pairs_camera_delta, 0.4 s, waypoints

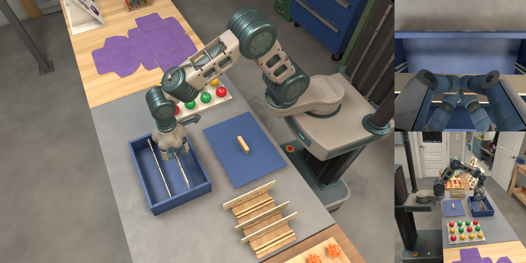R -80 69 950, 6 56 83, -36 79 -50, 4, tips 0 -11 156, 11 0 157, 0 12 157, -12 0 156. Base. Camera 931, -7 -57 -82

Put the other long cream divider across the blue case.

position x=+1 y=+6 z=+9 rotation rx=+0.0 ry=-0.1 rz=+0.0 grip=-4 thumb thumb_x=+0 thumb_y=+12 thumb_z=-6 index index_x=-24 index_y=+0 index_z=-16 middle middle_x=+0 middle_y=-22 middle_z=-13 ring ring_x=+21 ring_y=+0 ring_z=-13 | base forward=+0 left=+0 turn_left=+0.0
